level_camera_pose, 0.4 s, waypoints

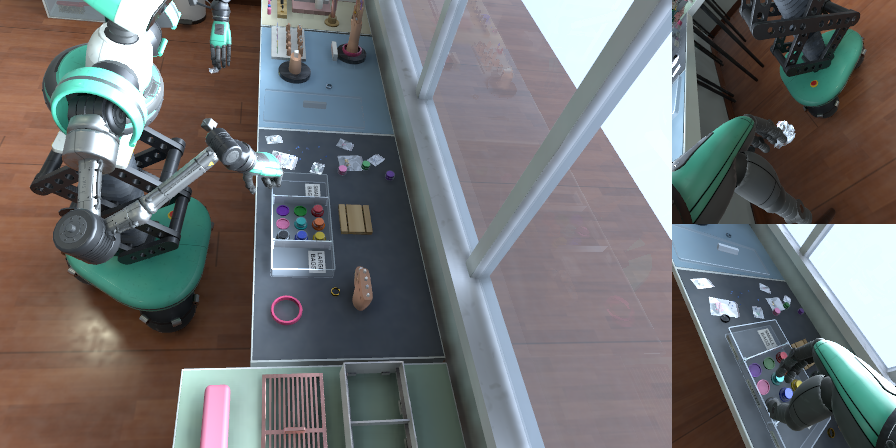R -61 897 812, 0 100 0, 79 0 61, 30, tips 16 24 124, 23 69 125, 6 70 125, -10 40 66, -21 39 60. L -305 1108 1654, 1 99 17, -2 -17 99, 92, tips 15 12 123, 21 -90 126, 4 -99 126, -13 -91 122, -31 -95 107. Base. Camera 1827, 11 78 62, 99 -14 0
R485724453500600500579500561030t500500500i500500500m500500500r500500500l500500500 L424777663501599517498483599092t500500500i500500500m500500500r500500500l500500500 B500500500

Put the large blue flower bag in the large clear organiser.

R485724453500600500579500561031t500499500i500501500m501500500l501500500 L429752663500600507470493595093i500499500m500501500
